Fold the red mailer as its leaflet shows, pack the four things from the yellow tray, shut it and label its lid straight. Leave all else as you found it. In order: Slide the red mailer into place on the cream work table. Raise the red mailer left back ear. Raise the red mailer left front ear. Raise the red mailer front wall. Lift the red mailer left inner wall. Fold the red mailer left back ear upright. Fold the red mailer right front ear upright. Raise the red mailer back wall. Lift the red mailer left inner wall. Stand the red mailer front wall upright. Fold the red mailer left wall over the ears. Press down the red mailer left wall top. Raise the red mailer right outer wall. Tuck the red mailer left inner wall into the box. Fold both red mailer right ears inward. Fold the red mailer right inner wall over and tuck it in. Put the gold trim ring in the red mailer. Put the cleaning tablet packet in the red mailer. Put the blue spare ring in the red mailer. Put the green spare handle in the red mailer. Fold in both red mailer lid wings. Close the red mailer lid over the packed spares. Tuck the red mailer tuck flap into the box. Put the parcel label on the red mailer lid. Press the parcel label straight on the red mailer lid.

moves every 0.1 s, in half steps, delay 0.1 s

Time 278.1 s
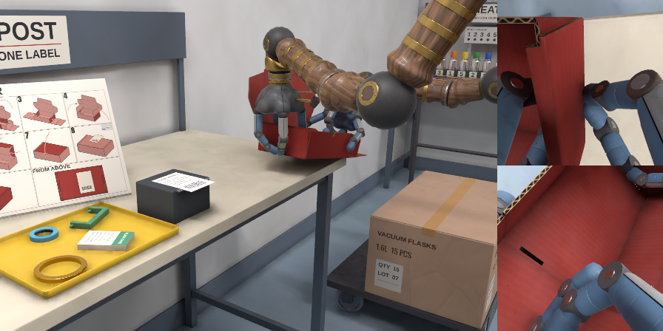C517 R556587614444553436424497565162t500408679i475500612m501590678r517500647e677541593 L520583571505600506509505401012t500515673i518496672m505484672r487503673e564534476

Rt500514501m495493501 L499494494528500476500i494502496m498505496
Rt500508502m496487502 L498494492531500477500t500496498i493503496r504497498
Rt500502502m496485502 L498494492530502475500i492504495m497507495r505496498
L495492491531502474500t500495497m497508494r507495497
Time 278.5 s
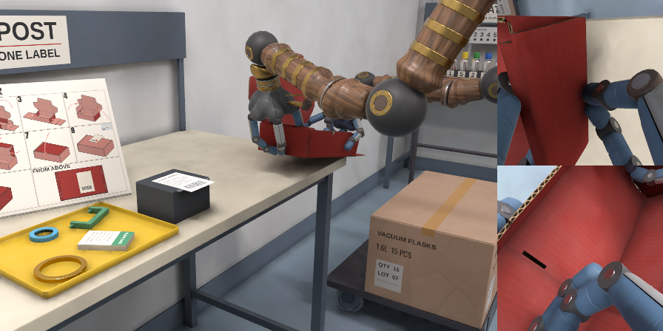C517 R556587613444553436424497564159t500414680i475500612m500592678r517500647e677541593 L520582571521594525512523403015t500517674i519493672m505482672r485506673e567536472

L495492491533502473500t500494496i490507495r507494496
R502504499500500500500 L495492491537502471500t500492495m496509494r508492496
L495492491537502468500t500491494i488508494m496510493r508492495
Rt500498498m504503500r505500495 L497494490537502468500t500490494i488509494r509491495
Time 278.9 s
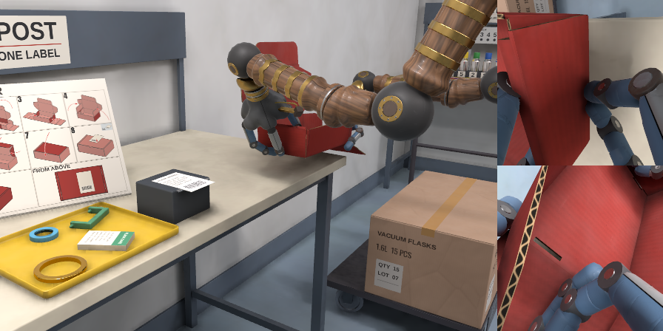C517 R556587614444553436424498565150t500414681i475500612m497584679r518500645e677541593 L519582570535584542517539409017t500519674i520492671m506482672r485508674e569538469

R500504496t500493496m508509499r503500497 L497492490539504467500t500504502i506510505m492494504r497489502
Rt500490495m509513498 L497492490543504465500t500500501i502509503m493498502r502489500
Rt500489496m501504499 L501494493541502466500t500494498i493509498m493507497r510489495
Rt500501500m497498500r505500496 L504496495534502470500t500486494i479508490m494519490r520489489
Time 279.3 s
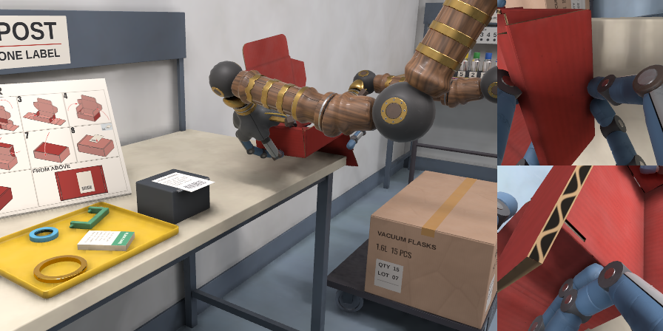C517 R557587615444553437424497565166t500406676i475500611m505592678r518500643e677541593 L518581569546568556523552418029t500525676i529492676m506476676r482511675e569538467

Rt500508503m496495501r507500498 L504496500524502478500
L504498500t500487494i488505495m497512493r518490489
Rt500505502m499498500r507500496 Lt500494497i500502501m498505498r512495492
Rm499499500r508500491 Lt500499500i507502505m498498502r506497496
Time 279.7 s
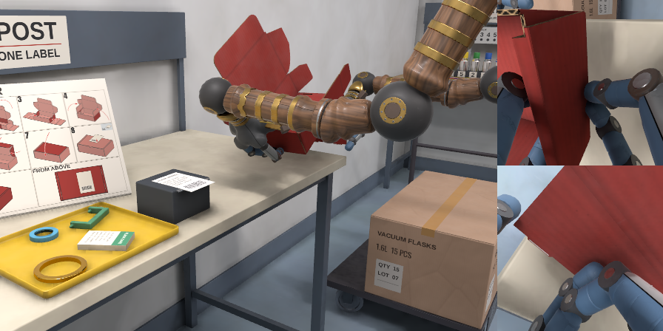C517 R556587614444553436424498565157t500411678i475500611m501588679r518500648e677541593 L518580569553557563528558424014t500518674i516496671m503485672r485506675e568537466

Rr509500488 L502498499498500501500t500503502i511501506m498493504r502498499
Lt500506503i511501505m497490505r496497502
Rr509499487 Lt500507503i507501502m499492503r495497502
Li503503501m498496502r496494502
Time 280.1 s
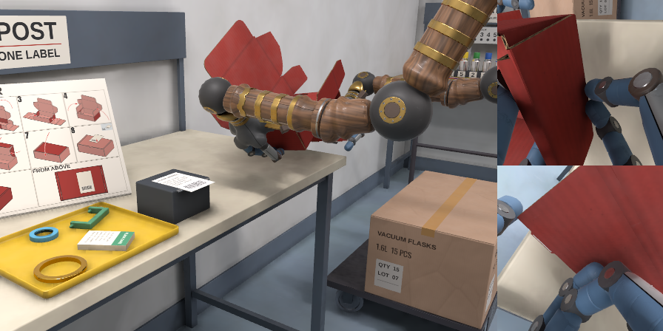C517 R556587614444553436424498565155t500412679i475500611m500587679r518500646e677541593 L518580569553557563528558423026t500522676i527497677m502476676r483506676e568537466

Rr509500487 Lt500505502i499504502m499497502r489496503
Li498504502r488495503
R507498505t500499500r508500487 Li498504502r489494502
R522496527t500501500r507500489 Lr494494501
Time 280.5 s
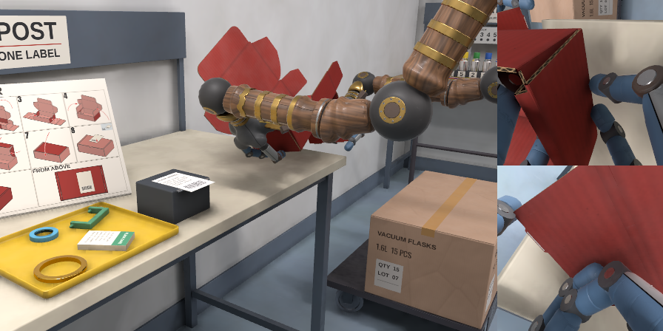C517 R556587614444553436424498565155t500412679i475500611m500587679r518500645e677541593 L518580569553557563529558423035t500528678i528499679m500472679r471503679e568537466

R533494544499500498500t500501500r504500495 Li499503500
R523494531t500498500r503500497 Lr500496500
Rt500495501r503500498 Lr502496499
Rt500494501 Lr503497499
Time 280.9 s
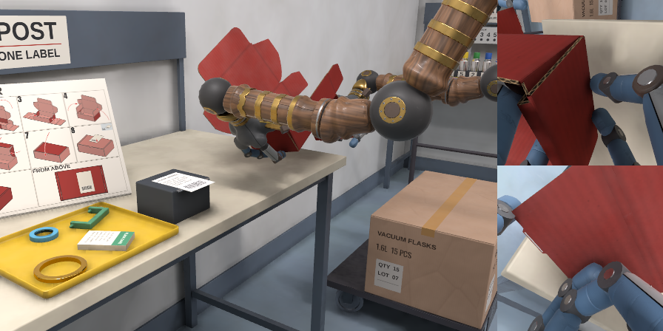C517 R561587620445553436424498565156t500411679i475500611m500587679r517500646e678540596 L518580569553557563529558423036t500528679i527500680m500472679r467500680e568537466

R501498497t500494500 Li500502499r504497499
Rt500497500 Lr505498499
Rt500501500 Lt500499500r506498499
Rt500507500
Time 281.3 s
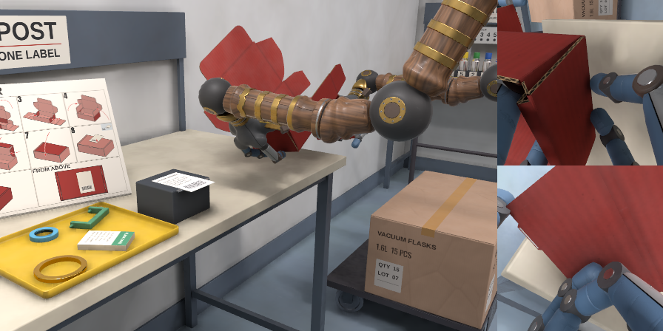C517 R561587620445553436424498565163t500404679i475500611m500587679r517500647e678540596 L518580569553557563529558423036t500528679i528500679m500472679r469499680e568537466

Rt500511499 Lr506499498
Rt500512498 Li498501499
R503498501t500509498 Lt500501500
R519496522t500501500 Li497501498r505499498
